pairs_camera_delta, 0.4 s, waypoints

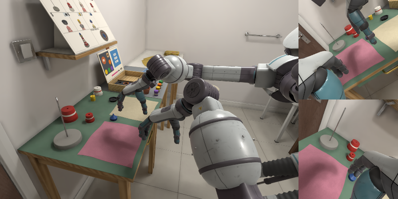R -83 48 791, -3 87 50, -97 -15 20, 109, tips 22 -7 153, 30 122 155, 6 123 154. L 46 150 637, -3 87 49, 97 14 -19, 109, tips 22 7 153, 30 -122 155, 6 -123 154. Base. Camera 1359, 3 -87 -49

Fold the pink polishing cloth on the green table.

R: position x=-2 y=+31 z=+18 grip=-32 thumb thumb_x=+0 thumb_y=+18 thumb_z=+0 index index_x=+0 index_y=-17 index_z=+0 middle middle_x=+0 middle_y=-18 middle_z=+0 | L: position x=-102 y=+20 z=+5 rotation rx=+0.2 ry=+0.3 rz=+0.6 grip=-32 thumb thumb_x=-1 thumb_y=-18 thumb_z=+0 index index_x=+0 index_y=+17 index_z=+0 middle middle_x=+0 middle_y=+18 middle_z=+0
